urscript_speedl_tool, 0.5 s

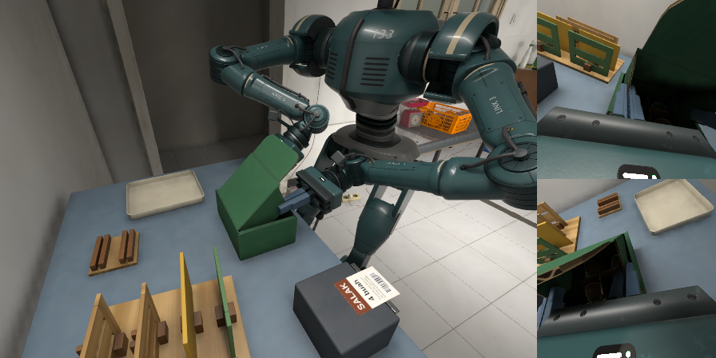R -29 341 571, -72 61 -32, -34 8 94, 2. L 30 342 444, -87 17 -47, -49 -9 87, 2. Base. Camera 444, 0 52 85, 100 0 0

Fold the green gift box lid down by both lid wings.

speedl(in_tool([-0.001, 0.001, 0.001, 0.00, -0.01, 0.00]), a=5) # right
rq_move(213) # right
speedl(in_tool([0.000, 0.000, 0.000, 0.00, 0.00, 0.00]), a=5) # left
rq_move(255) # left
set_base([0.000, 0.000, 0.000])
